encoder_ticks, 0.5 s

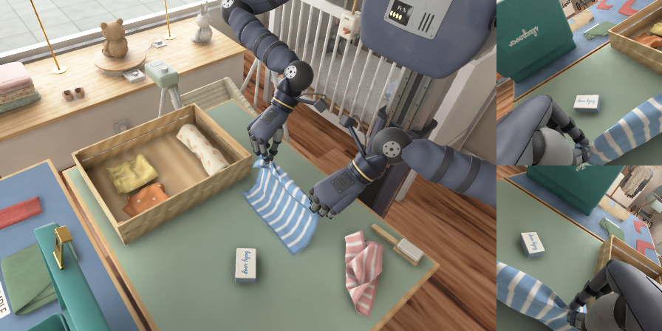R joints 43 45 -88 126 7 -78 94, 405 -112 963, 2 11 -99, 100 -7 1, 0, tips 15 37 125, 18 50 125, 7 45 63, -10 43 56, -22 42 51. L joints 28 41 -66 121 13 -66 70, 422 72 963, -3 -22 -98, -99 14 0, 0, tips 13 -35 125, 17 -48 124, 7 -45 63, -10 -43 56, -22 -42 51. Torso joints 877. Base. Camera 872 328 1604, -46 -51 -72, -76 65 3
2541,2558,1051,3476,2132,1156,3122,0,15,37,125,18,50,125,7,45,63,-10,43,56,-22,42,51,2365,2511,1296,3420,2193,1297,2848,0,13,-35,125,17,-48,124,7,-45,63,-10,-43,56,-22,-42,51,877,0,0,2048

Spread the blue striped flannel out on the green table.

2496,2552,1038,3461,2155,1174,3131,0,16,53,119,20,32,117,7,45,63,-11,43,56,-21,41,52,2334,2518,1268,3410,2215,1298,2860,0,17,-54,118,20,-32,118,7,-45,63,-10,-43,55,-21,-42,51,878,0,0,2048
